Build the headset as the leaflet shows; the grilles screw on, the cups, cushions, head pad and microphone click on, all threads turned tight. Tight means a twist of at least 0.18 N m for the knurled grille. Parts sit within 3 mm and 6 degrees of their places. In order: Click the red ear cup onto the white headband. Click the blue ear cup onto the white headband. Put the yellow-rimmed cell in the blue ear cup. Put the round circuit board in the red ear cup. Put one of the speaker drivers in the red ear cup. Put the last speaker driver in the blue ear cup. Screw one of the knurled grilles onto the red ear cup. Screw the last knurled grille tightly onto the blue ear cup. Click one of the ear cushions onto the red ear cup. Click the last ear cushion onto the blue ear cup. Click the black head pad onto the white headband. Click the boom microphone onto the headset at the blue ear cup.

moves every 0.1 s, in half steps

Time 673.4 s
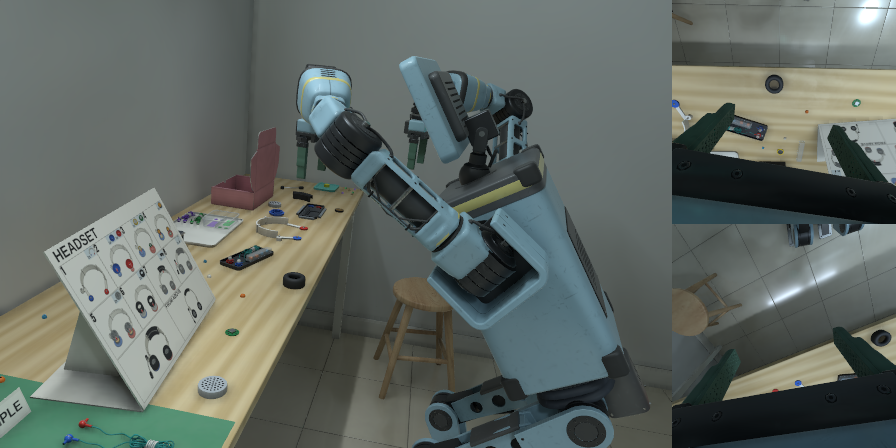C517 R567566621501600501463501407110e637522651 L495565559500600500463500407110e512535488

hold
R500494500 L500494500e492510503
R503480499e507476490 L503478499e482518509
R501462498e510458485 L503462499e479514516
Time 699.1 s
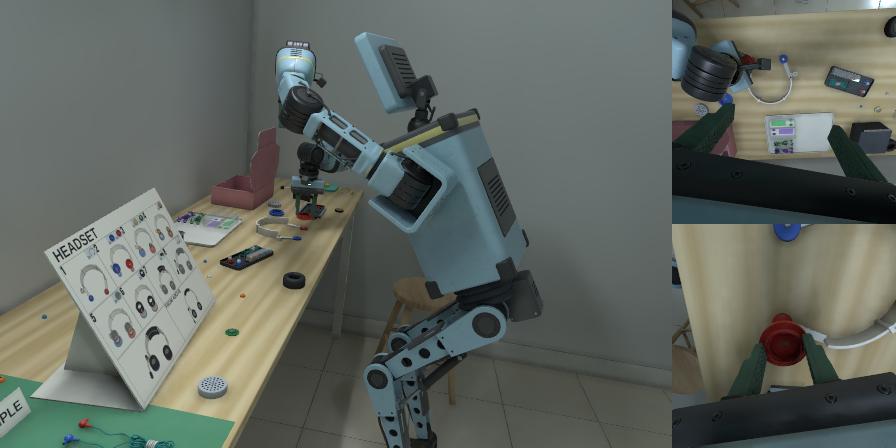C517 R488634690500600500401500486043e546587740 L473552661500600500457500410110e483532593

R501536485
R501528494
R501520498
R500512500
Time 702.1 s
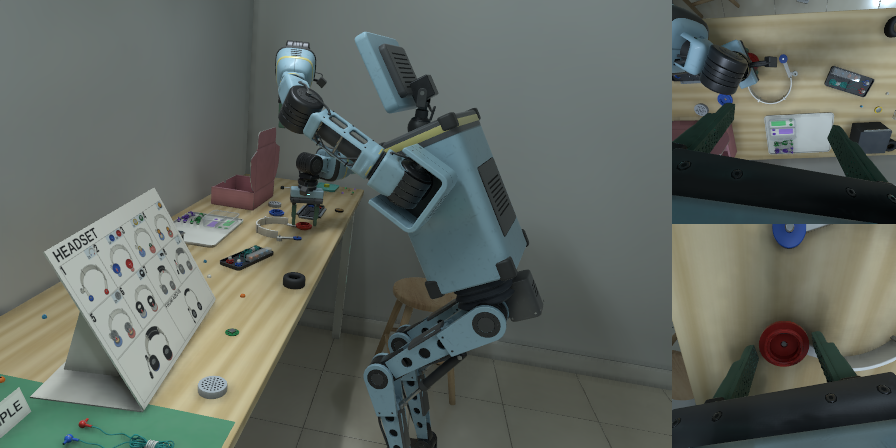C517 R488641687500600501401500486064e546590738 L473552661500600500457500410110e483532593

R500496500
R500476500
R499452502500498500500
R487432516500484500500
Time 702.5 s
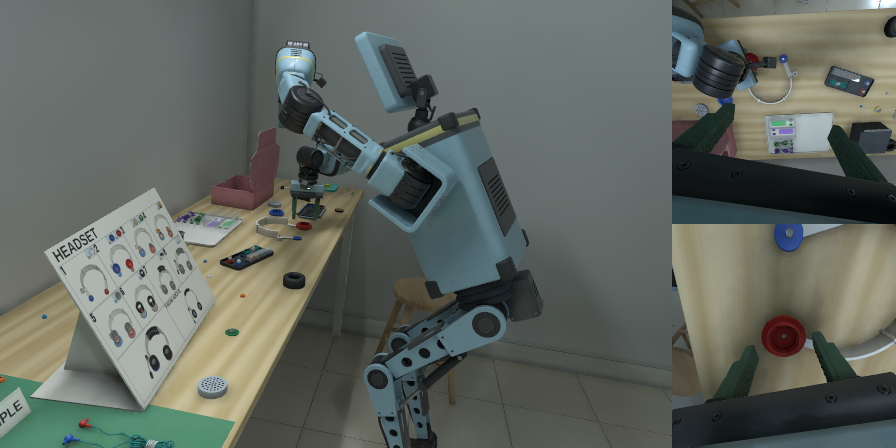C517 R488634688500600501401500484064e545588738 L473552661500600500457500410110e483532593

R474424534500466500500
R455442558500458500500
R442470576500458500500
R435490586500460500500e493472496
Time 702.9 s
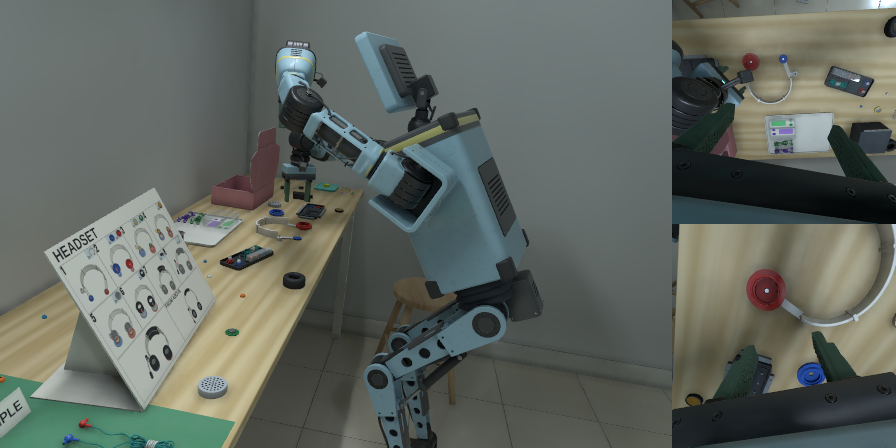C517 R478623702501600500411501455064e544580739 L473552661500600500457500410110e483532593

R432498587499460502500
R433502585501458503500
R437504582502458501500
R449502566502458501500
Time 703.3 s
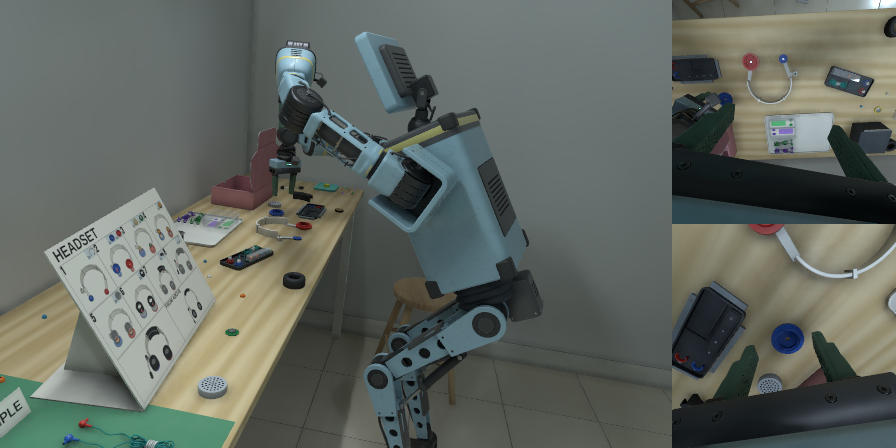C517 R464624720501600499428500430064e540576734 L473552661500600500457500410110e483532593

R462502548502460501500
R479502525502474501500
R492502507
hold
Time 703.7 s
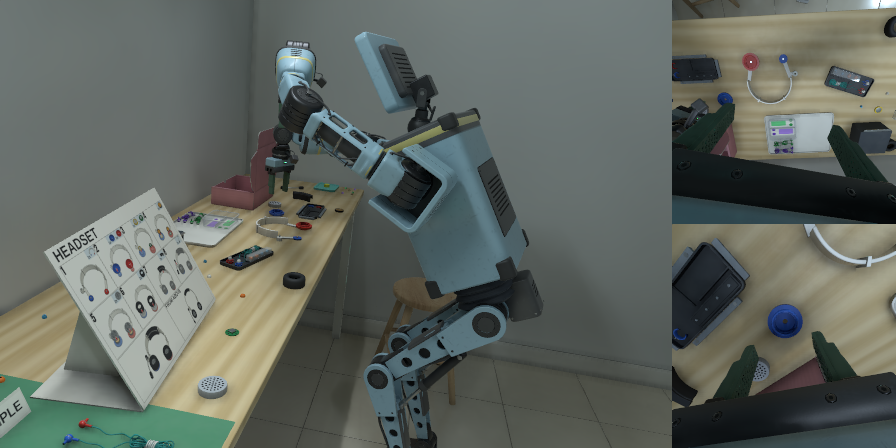C517 R461624724501600500440500420064e537574729 L473552661500600500457500410110e483532593

hold
R501520498499500502503
R502542496
R502558496
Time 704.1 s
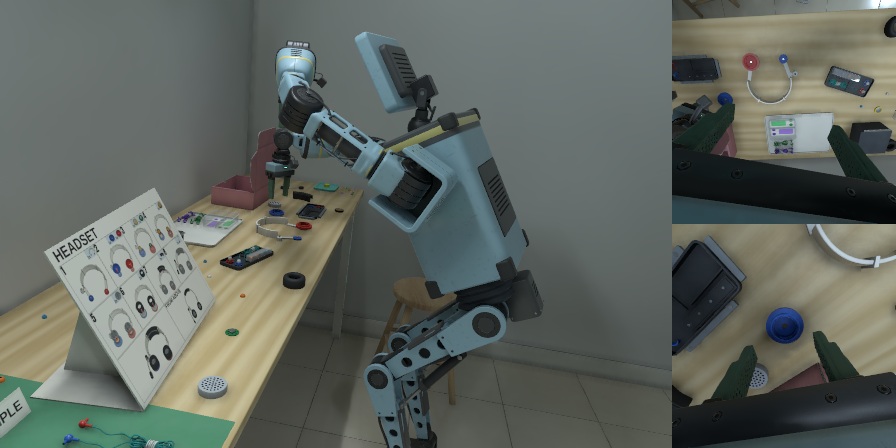C517 R461629724500600499440499420067e538577730 L473552661500600500457500410110e483532593

R499562497502502501500
R499556497
R499544497500500500500e500514496
R500528500
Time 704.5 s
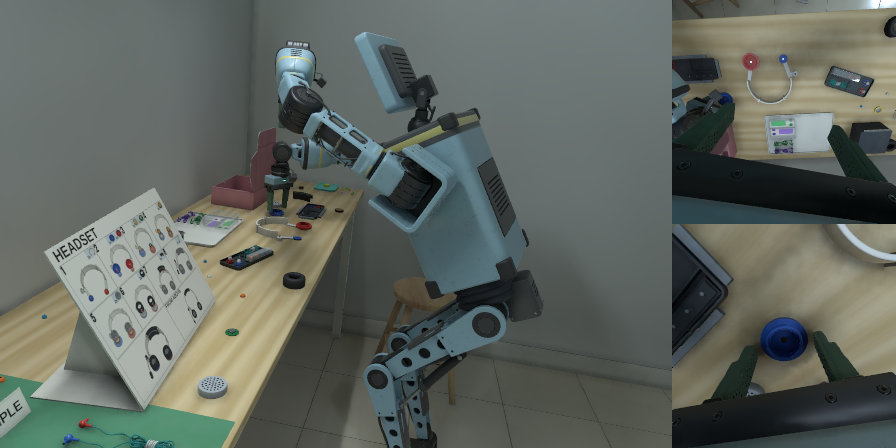C517 R461641724500600500439500420067e538582729 L473552661500600500457500410110e483532593

R500516500
R500508500
hold
hold
hold
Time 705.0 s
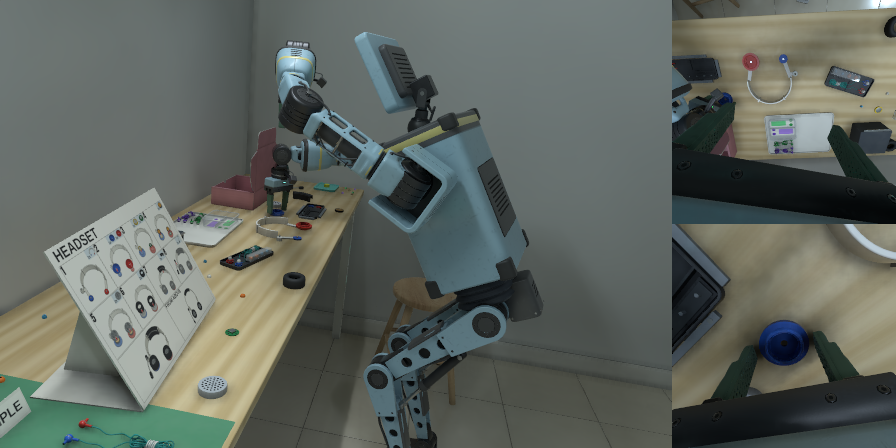C517 R461642723500600500440500420067e538583729 L473552661500600500457500410110e483532593

R500500500500500500460 L500500500500500500460
R500500500500500500460 L500500500500500500460
R500500500500500500460 L500500500500500500460
R500500500500500500460 L500500500500500500460
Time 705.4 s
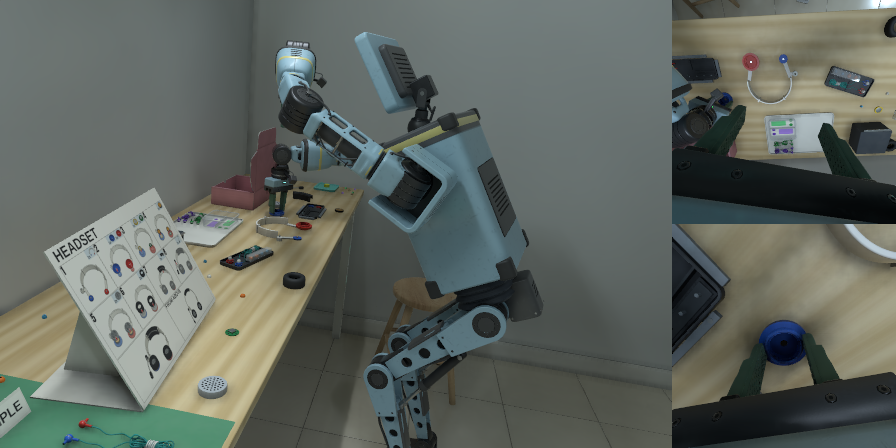C517 R461642724500600500440500420044e538583729 L473552661500600500457500410079e483532593

R500500500500500500490 L500500500500500500471
R500500500500500500490
R500500500500500500490
hold
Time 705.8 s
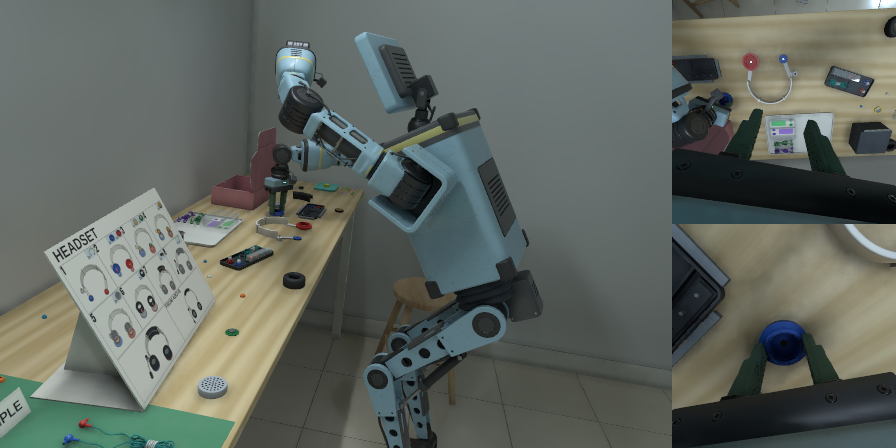C517 R461642724500600500440500420043e538583729 L473552661500600500457500410050e483532593

R500488500 L494506490500486500500e501490485
R500464500 L482516473500460500500e502478461
R503440490500496500500 L470528454500440500500e497482438
R508422475500488500500 L459538435500434500500e487502427
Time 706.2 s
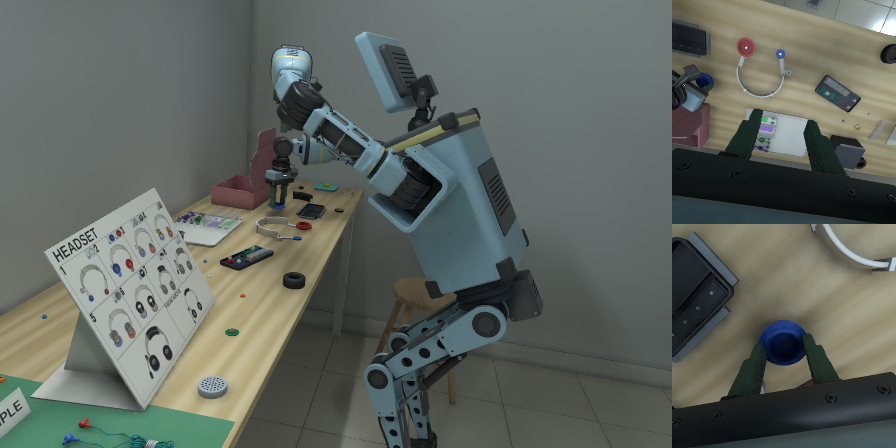C517 R461633722499600500441500419043e538579730 L469556654499600500488500401050e483529585

R516430450500482500500 L451546424501436498500e484518420
R522454424501480498500 L446550420501436498500
R528478404501480498500 L446550420500434500500
R528488398500480500500 L446548420499434502500
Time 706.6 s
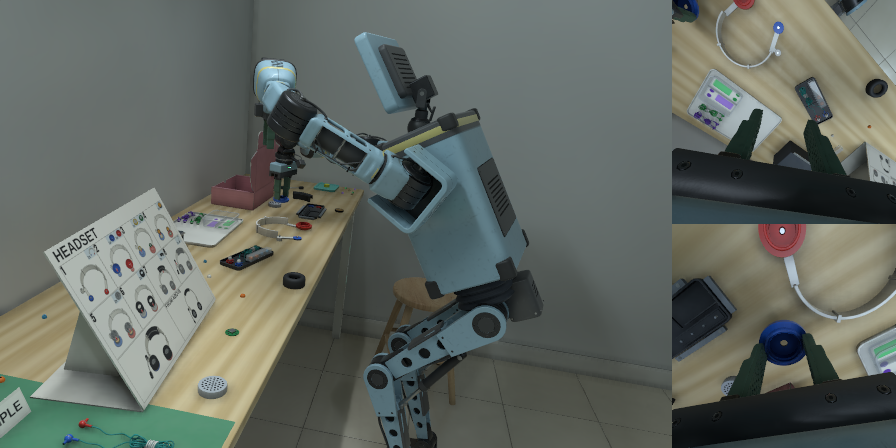C517 R466624705499600501454500411043e538576731 L457567637500600500536500407050e480534568

R529498396498480499500 L448548420500436500500
R528500398498480499500 L448550420500436500500
R528500398498480499500e485500472 L448550420498436499500e503522439
R529502396500480500500 L447548418498436499500
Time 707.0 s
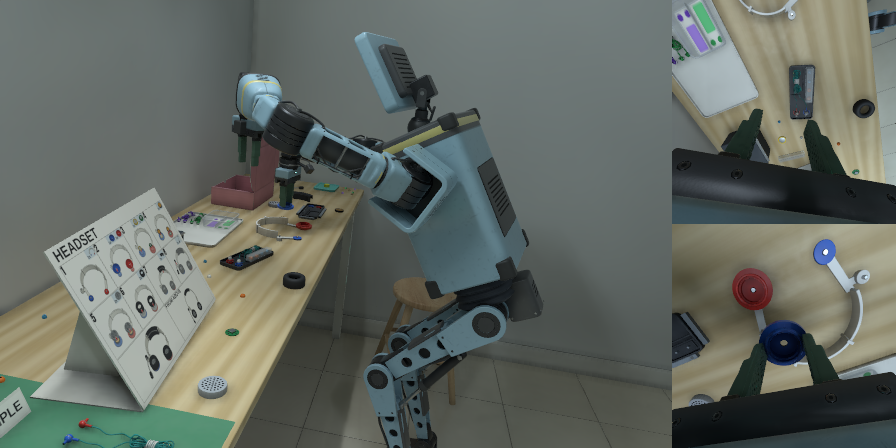C517 R472623683499600500468500405043e536577727 L445577619500600500576500435050e479540554

R530506399500480500500 L448548420500436500500
R530518403501480498500 L450550421500434500500
R522522419499480497500 L455542433499436502500
R516524441498480499500 L465530449499436502500
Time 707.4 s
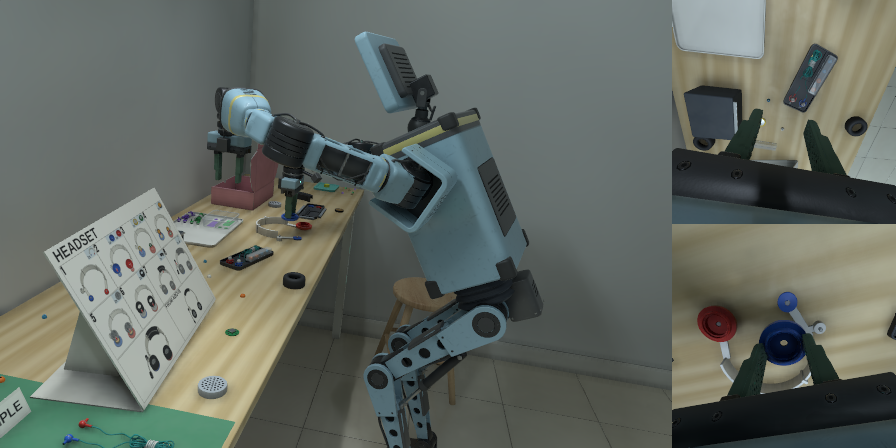C517 R477627663500600500483500401043e532579718 L435587604500600500598500478050e480546544

R511520465499484502500 L479518470500450500500
L491508487500476500500
R501502498
hold
hold
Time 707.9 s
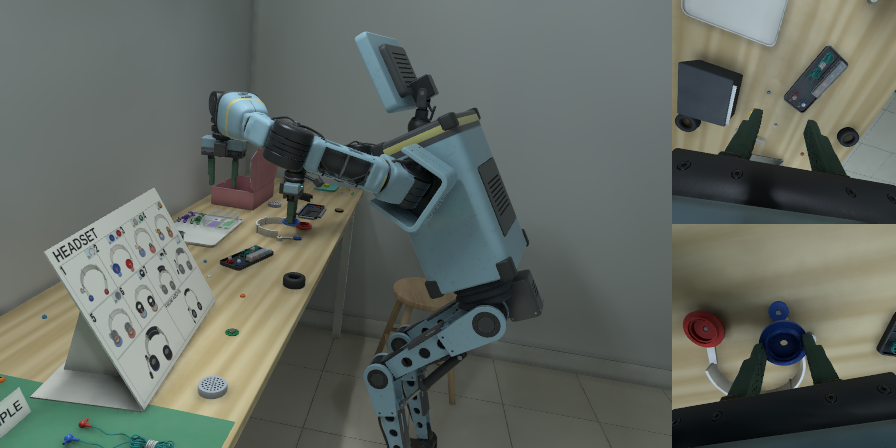C517 R478629660499600500488500401043e531581716 L433589601500600500600500495050e481547542

hold
R513516500
R528532498
R530538499e508518515
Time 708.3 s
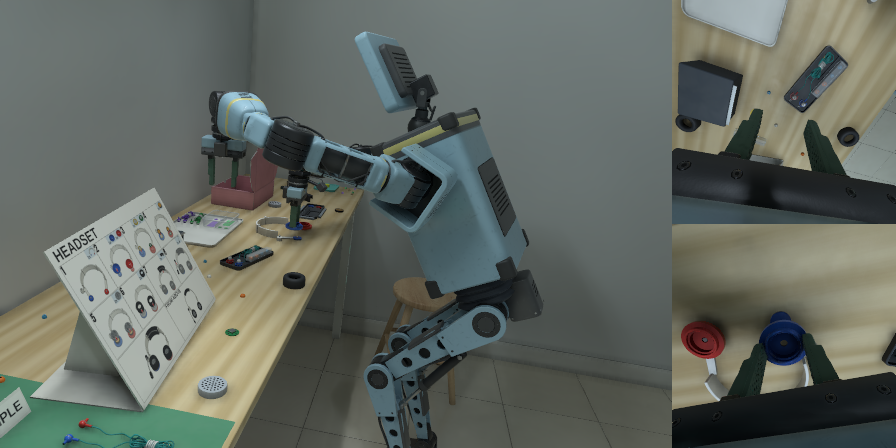C517 R482634660499600500488500401043e532583717 L433589601500600500600500494050e481547542

R522536500 Le502494501
R513532500
R507526499499500497500 L500500500
R502516501
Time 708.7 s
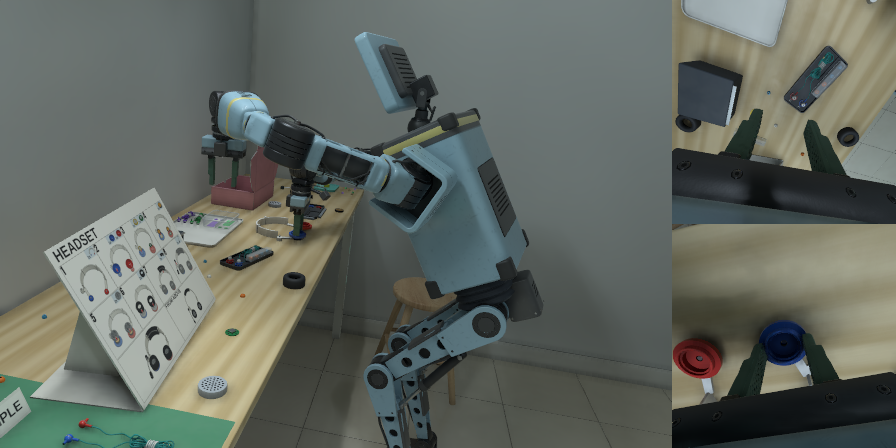C517 R485640660500600500488500401043e534587719 L433589601500600500600500494050e481546542

R500510500500500500500
R500510500
R500518500
R500526500
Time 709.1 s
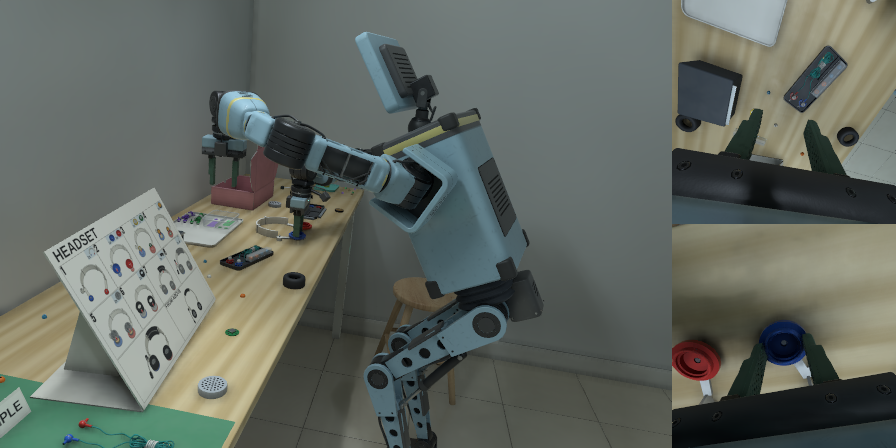C517 R485640660500600500488500401043e534588719 L434588601500600500600500494050e481546542

R500534500
R500534500
hold
hold
R500520500
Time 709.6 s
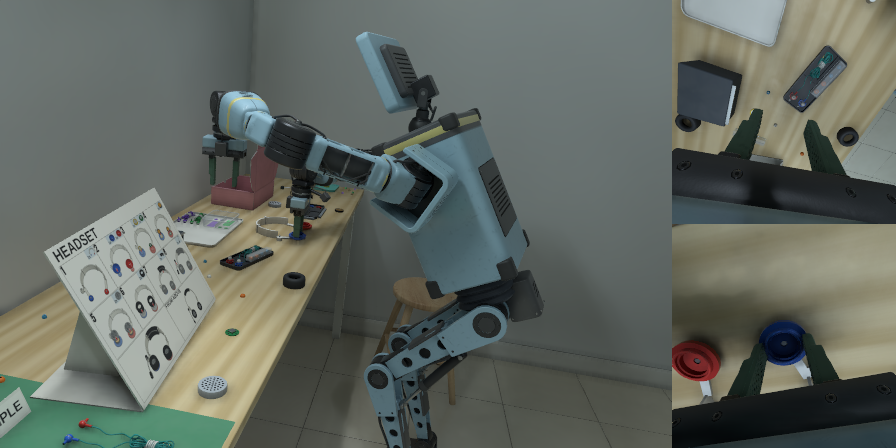C517 R485641660499600500488500401043e534588719 L434589601500600500600500494050e481546542

R500506500
R500498500
R500492500
R500490500
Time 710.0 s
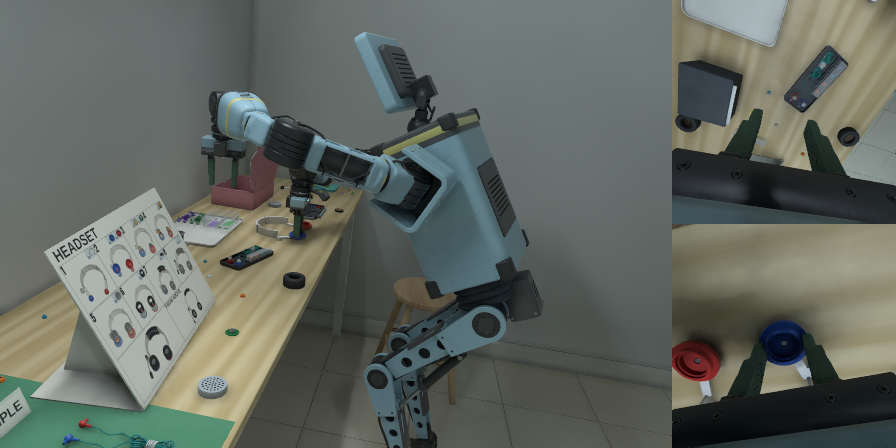C517 R485640660500600500488500401043e534588719 L433589601500600500600500494050e481546542

hold
hold
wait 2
R500504500
R500510500
